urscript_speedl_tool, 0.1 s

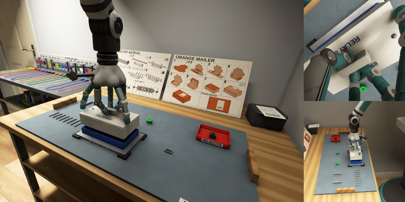R -128 220 440, -2 100 -2, 44 2 90, 12, tips 0 -14 146, 89 -29 145, 8 11 145, -8 11 146, -88 -29 145. Base. Camera 338, 2 38 92, 100 -5 0

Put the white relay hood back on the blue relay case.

speedl(in_tool([-0.001, 0.001, 0.034, 0.00, 0.00, 0.00]), a=5)
rq_move(254)
set_thumb([0.000, 0.000, 0.000])
set_index([0.000, 0.000, 0.000])
set_middle([0.000, 0.000, 0.000])
set_ring([0.000, 0.000, 0.000])
set_little([0.000, 0.000, 0.000])
set_base([0.000, 0.000, 0.00])
